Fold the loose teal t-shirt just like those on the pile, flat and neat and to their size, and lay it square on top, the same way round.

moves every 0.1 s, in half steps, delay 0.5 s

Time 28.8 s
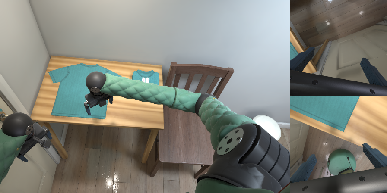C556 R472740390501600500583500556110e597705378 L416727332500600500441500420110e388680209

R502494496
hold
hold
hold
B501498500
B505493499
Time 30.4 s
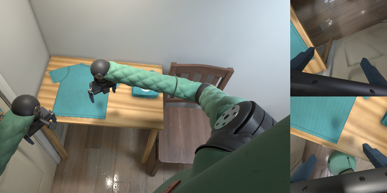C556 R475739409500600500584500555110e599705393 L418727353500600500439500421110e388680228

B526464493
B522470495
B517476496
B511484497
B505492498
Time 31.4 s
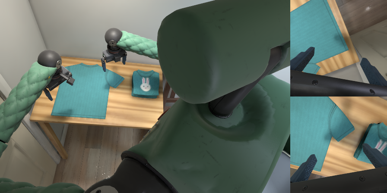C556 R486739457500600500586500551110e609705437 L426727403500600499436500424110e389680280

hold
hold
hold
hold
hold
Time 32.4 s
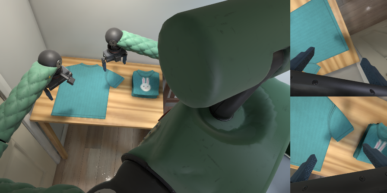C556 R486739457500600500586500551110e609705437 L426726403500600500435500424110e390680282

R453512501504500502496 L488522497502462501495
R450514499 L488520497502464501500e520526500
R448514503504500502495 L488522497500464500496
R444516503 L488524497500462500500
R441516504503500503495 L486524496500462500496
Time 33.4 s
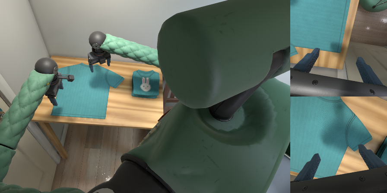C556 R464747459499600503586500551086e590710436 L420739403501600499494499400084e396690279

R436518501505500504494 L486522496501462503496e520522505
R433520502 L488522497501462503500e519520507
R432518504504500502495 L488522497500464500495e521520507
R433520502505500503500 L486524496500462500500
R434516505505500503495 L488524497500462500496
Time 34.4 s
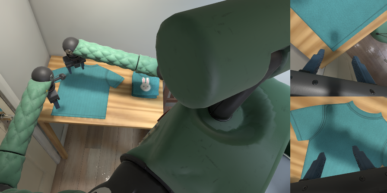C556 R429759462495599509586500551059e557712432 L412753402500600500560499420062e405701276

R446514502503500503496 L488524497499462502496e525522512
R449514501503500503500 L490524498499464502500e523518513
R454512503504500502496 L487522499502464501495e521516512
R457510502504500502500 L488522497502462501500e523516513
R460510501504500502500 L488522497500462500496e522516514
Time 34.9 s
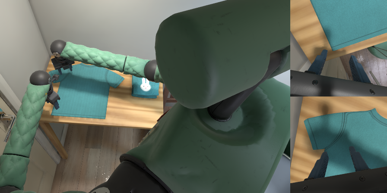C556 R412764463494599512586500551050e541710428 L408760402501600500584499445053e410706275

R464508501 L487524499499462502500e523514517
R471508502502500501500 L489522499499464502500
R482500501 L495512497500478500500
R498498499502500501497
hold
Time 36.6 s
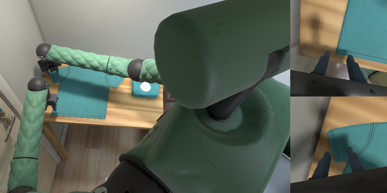C556 R394771464492598515586499551039e521704423 L403771402501600500600499497040e420714276

R494516499498500499497 L506520496502500501497
R492522498496500498500 L506526496
R492524498 L506526496
R492524498498500499500 L506524496
R494520499498500499500 L506522496
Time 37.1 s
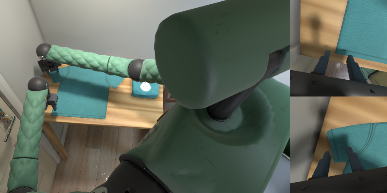C556 R394771464492598515586499551039e521704423 L403770402500600500600500497040e420714276

R496512500 L505516498
R500508500 L503510499
R503504499 L503504499
R503504499 L503504499
R503504499 L503506499
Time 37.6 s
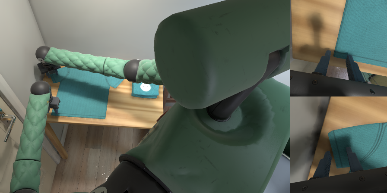C556 R391778464493599513586500551036e516703421 L404778401500600500600500497037e421716275

R503504499 L500506500
R503506499 L500504500
R503506499 L501506498
hold
hold
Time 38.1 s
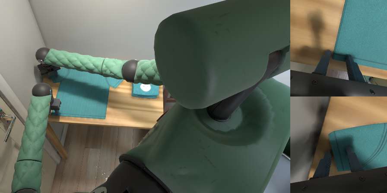C556 R390781464493599513586500551036e514702419 L405781401500600501600500497037e422716275

R503504499 L500504500
R503502499497500501495 L503502499499500502494
R504502500
R508502502499500502490 L507502499499500502489
R508502502
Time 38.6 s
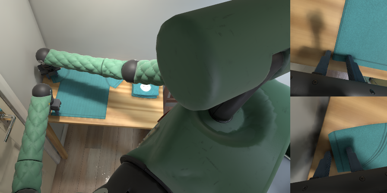C556 R390781464493599513586499551036e513702419 L405782401501600501600499497037e422716275

R510502502500500500496 L507502499500500500495
R510502502 L510502498e510506511
R510502502500500500495 L510502498501500503495
R510502502 L510502498
R510502502499500502496 L508502497500500500497
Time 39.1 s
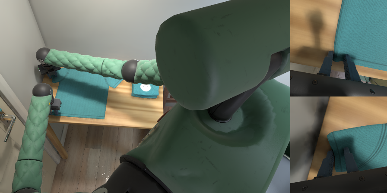C556 R391781465493599512586500551025e513702419 L405781401500600500600500497026e422716276

R510502502 L510502498
R508502502500500500494 L510502498500500500494
R508502502500500500494 L510502498500500500494
R508502502 L508502497
hold
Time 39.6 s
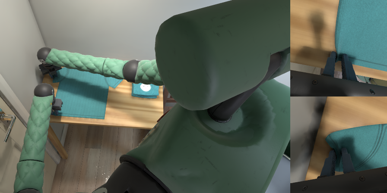C556 R392781466493599512586500551012e515702420 L407781401500600500600500497012e424717275

hold
R504502500500500500490
hold
hold
hold
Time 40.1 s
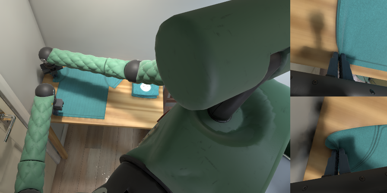C556 R394781466493599512586500551005e517703420 L408781401500600500600500497005e424718275

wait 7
R512486499498510504500e500496504 L505494498499500506500e493492510
R523470497498518510500e522506510 L510486498499500511500e484486506
R527460499497520512500 L510478498500500513500e480482506
R528460495495520511500 L510476498500500513500e479482508
R528460495495520511500 L510478498500500513500e478482510
R528464495495520511500 L508480497500500513500e477480512
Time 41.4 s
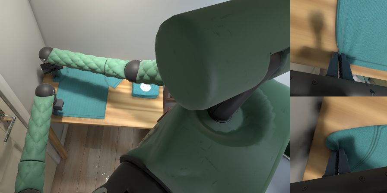C556 R394781466493599512586500551004e517703420 L408781401500600500600500497005e424718275

R529464498495522511500 L510480498500500513500e479480512
R532466497495522511500 L512480499500500513500e483482514
R535468496497520512500 L516482499500500513500e484482515
R537468497497520512500 L516482499500500513500e482482516
R537470495496520509500 L519482498500500513500e484482517
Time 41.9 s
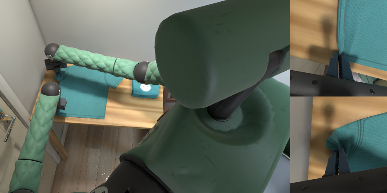C556 R400773466486598511593510535004e530709423 L410777401489599500599511497005e419714274

R539470496496520509500 L521484498500500513500e485484517
R541470497497520512500 L521482498500500513500e486482520
R541474497497520512500 L519484498501500512500e489484519
R526482496497514505500 L512490497501500507500e492490516
hold
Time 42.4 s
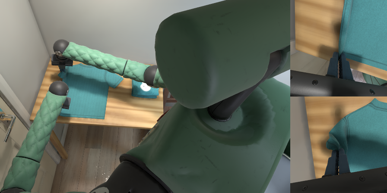C556 R408764466478597510597521516004e542714423 L413773401476597501597524497005e413709274

R501498498500500500500
hold
R501496498 L501496498
hold
hold
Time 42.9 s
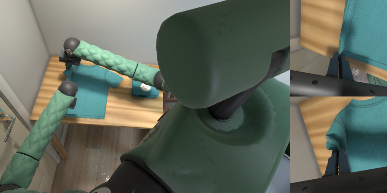C556 R418758465471595512596529499004e554719420 L418769400466594501594534497005e410705276

hold
hold
R514502498501508507500 L505500498499500506500e500494515
R530504496502514514500 L510502498500500513500e494488522
R539508496501516516500 L514502498501500516500e491486524
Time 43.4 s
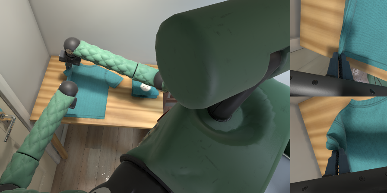C556 R418758465471595511596529499004e554719420 L418769400466594501594534497005e409705277

R537508495501516518500 L514500498501500516500e491484524
R535510496502516519500 L512502499500500513500e494486528
R532512497503516517500 L510504498500500513500e494486528
R529514498501516516500 L508506497500500515500e496486529
R528516497501516516500 L508506497500500515500e496486529
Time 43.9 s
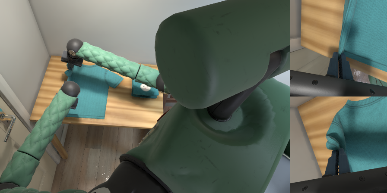C556 R421759465467594514594534494004e559722418 L419770400462593501592538497005e409704278

R528518495503516517500 L508506497500500513500e496486529
R528524495502516519500 L508506497500500513500e495484531
R526522496502516519500 L508508497500500513500e494478537
R524528496503516517500 L508510497501500516500e491472544
R521530497503516517500 L505512498501500516500e490470546
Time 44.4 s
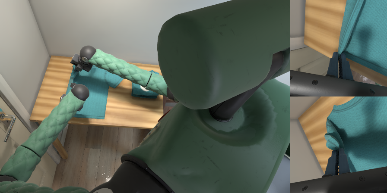C556 R430762465456587520586548482004e573728410 L422771400449586502586551497005e406700283

R520532496503516517500 L502512496500500513500e493470545
R521532497501516516500 L503510497500500513500e497472545
R520530496501516516500 L503510497500500513500e501478545
R512518497501510512500 Le502488529
hold
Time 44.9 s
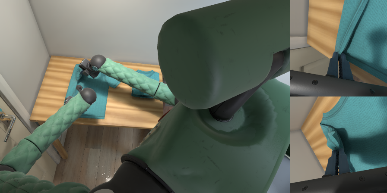C556 R437769465446579529574561471004e583733399 L424774400438579502579562497005e404695291

L501496498500500500500
hold
hold
hold
R499496497
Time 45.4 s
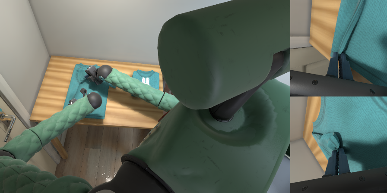C556 R442778464440571537560570463004e588738387 L424778400430571502571571497005e402689300

L500498496
hold
R499496497
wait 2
L501496498
hold
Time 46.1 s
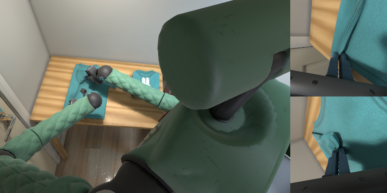C556 R442777464440571537560571463004e588738386 L424778400430571502571570497005e402689300

R503496497 L505498498e501492516
R505498498 L510498498e499484522
R505498498 L510498498e500484524
R503498497500500500510 L508498497500500500509e499484522
R502494496 L503494497e497482521
R502492496500500500522 L502492496500498500521e495480520
R501490498 L500492496e495480520
R501490498502500501508 L502492496500500500508e495480520
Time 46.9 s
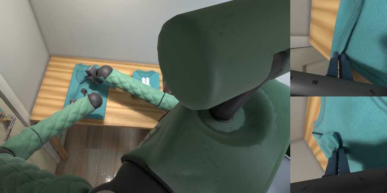C556 R442777464440571537560571463004e588738386 L425778400429571502571571497005e402687302

R503490497 L503492497e495480520
R510494492 L510494498e499482522
R517494486 L518492499e504486524
R526494481 L528494495e506484529
R532492477 L535494496e508478539
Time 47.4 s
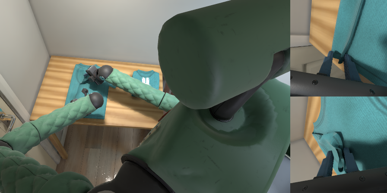C556 R442777464440571537560571463026e589738387 L426777400429571502571571498026e400682307

R535490476 L538490498e510470546
R538484475 L541484497e509466548
R536474475 L539474496e507468543
R534460474 L536460494e503470532
R524458480 L527458495e501468527
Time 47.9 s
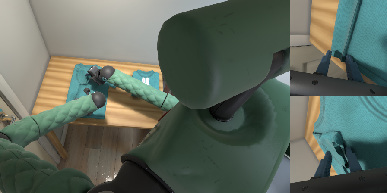C556 R446776462439570537560571463034e592738385 L430776400429571502571571497033e400677312

R512476488 L512476497e502480519
hold
L500498500
R499498497503502499500
hold
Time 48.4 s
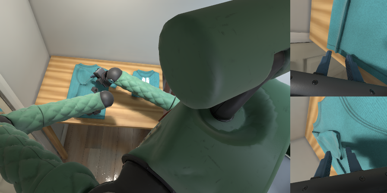C556 R455770457439570537560571463034e603738381 L440771400429571503570571497033e401668322

hold
R478492510501494487500 L488492501498498490500
R456488524497488477500 L474490504497498479500
R445484534496486474500 L465488504497498472500
R448488531495486473500 L468492503499500473500
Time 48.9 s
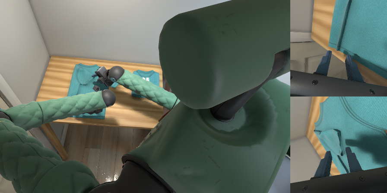C556 R457768456439571536560571462034e605737381 L442768399429571504571571498033e400665324

R452488528492486474500 L472490503499500473500
R456488528492486474500e417472576 L475492502498500475500
R457490526492486474500e416468574 L475492502499500473500
R459494527492484474500 L475498502499500473500
R461500522492484474500 L475502502501500474500
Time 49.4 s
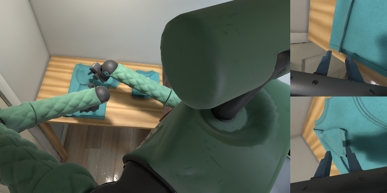C556 R450766460446579530571562465034e594735392 L438767400439579502579561498033e395663319

R464504521492486474500 L478506501501500474500
R467508520492486474500 L478508501499500473500
R470510517494486475500 L479512502499500473500
R474514514494486475500 L484514501499500473500
R474518512492486474500 L478518499499500473500
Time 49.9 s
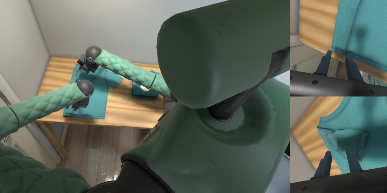C556 R437765468463591518587540472034e575728410 L430766402459591501591541497033e388659308

R473520512492484474500 L479520497501500474500
R473522510492484474500 L479524497501500474500
R506490492502504505500 L495498497500500500500
hold
hold
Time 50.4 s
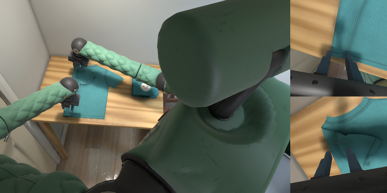C556 R429769474484598508597517482034e555720420 L425769403483598500598517497033e385661300

L486510507499500497500
hold
L508492497502500501500e507514503
L496500500500500500500
hold
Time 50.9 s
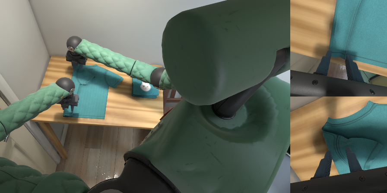C556 R428771475491599505599510486034e549717422 L426769402488599501599512497033e384661296

R499496497 Le508512506
Le513534491
Le519556478
hold
L497498501
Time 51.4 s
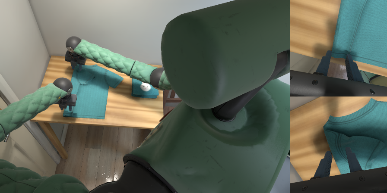C556 R427771474491599505599510486034e548717422 L423770403489599500599511497033e384662297

hold
hold
hold
Le508518497
L503498499e513536486
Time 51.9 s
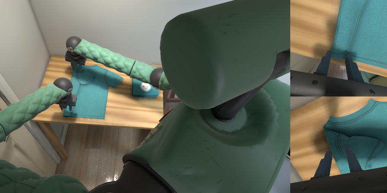C556 R427770475491599505599510486034e549717422 L424770403489599501599511496033e385662296

L502498496e515544483
L501496494e514538484
L502494496
L498496499
hold
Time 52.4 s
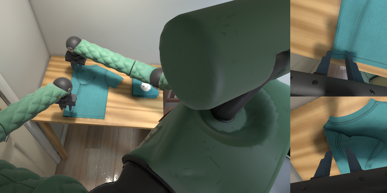C556 R427771475491599505599510486034e549717422 L423770403489599500599511496033e385663296

hold
R497498497 L497498497 B499499500
R493496497 L493498497 B498497500
R488496497 L488496497 B496495500
R484496497 L485496495 B494494500
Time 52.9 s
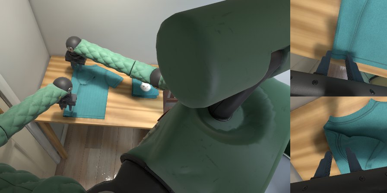C556 R427770475491599505599510486034e549717422 L424770403489599500599511496033e386667294

R480496495 L480496495 B492492500
R478494494 L478496496 B491490500
R478496496 L476496495 B491489500
R473498496 L471498496 B490489500
R469498497 L470498497 B489489500
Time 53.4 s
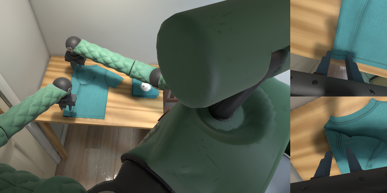C556 R426771475491599505599510486034e549717422 L423771403490599500599510496033e387667294

R472496494 L471498496 B490489500
R474494495 L472496494 B490489500
R474496495 L474498495 B491490500
R478496494 L480498495 B492491500
R484498497 L484496497 B493493500
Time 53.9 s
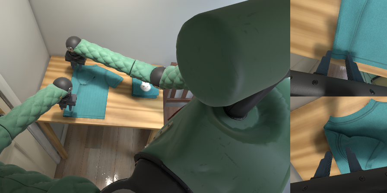C556 R427771475491599505599510486034e550715422 L423770403489599500599511497033e393666292

R487498499 L488496497 B495495501
R491496496 L491496496 B497496500
hold
hold
L501498498
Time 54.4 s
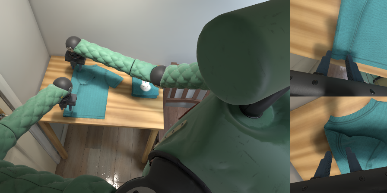C556 R427770475491599505599510486034e550713422 L424770403489599500599511497033e399665291

hold
hold
hold
hold
R497502501499496493500 L498504499501500494500
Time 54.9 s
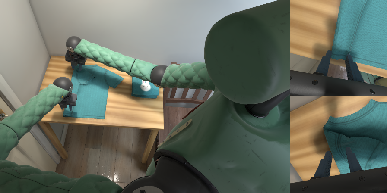C556 R427771475491599505599510486034e550712422 L424770403489599500599511497033e401664291

R491510505495492487500 L493510501500500487500
R486512507494490484500 L489516499499500482500
R489514506494490484500 L491516500499500482500
R489512506496490485500 L491516500499498482500
R490510507496492485500 L493512501499498484500
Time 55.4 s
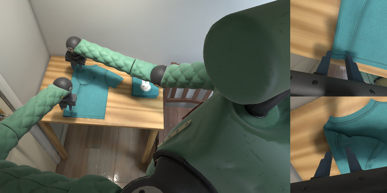C556 R427771475491599505599510486034e550712422 L424770403490599501599510496033e401664291

R497510503498496490500 L496510500501500489500
R501510498 L501510498
R505510498 L503512497500500500500
R504508500500500500500 L503510499
R502510501 L503512499
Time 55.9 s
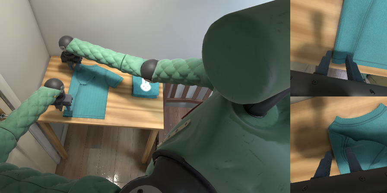C556 R423775477505600500600495495034e537704424 L421775404506600500600494497033e402667289

R500512500 L503512499
R503512499 L502512501
R503508497 L502508501
R503504497 L503504499
R503500499
